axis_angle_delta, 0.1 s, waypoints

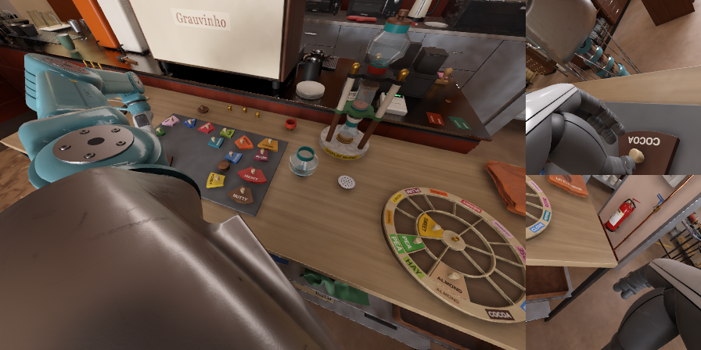R 328 -459 202, 0 0 -100, 94 -34 0, 96, tips 15 -12 123, 21 106 124, 4 106 125. L 100 677 65, 0 -1 -100, 15 99 -1, 25, tips 15 -27 124, 24 -67 125, 7 -67 125. Base. Head 52 52. Camera 113 59 522, 39 49 -78, 78 -62 0

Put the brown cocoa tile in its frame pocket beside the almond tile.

right position: -0.1 0.0 0.0; thumb: 0.0 0.0 0.0
left position: -0.1 0.4 -0.7; rotation: 0.88 0.26 -0.39 0.7; gripper: 2.5; thumb: -0.1 0.0 0.0; index: 0.0 0.0 0.0; middle: 0.0 0.0 0.0
base: 0.0 0.0 0.0
head: -0.2 0.0
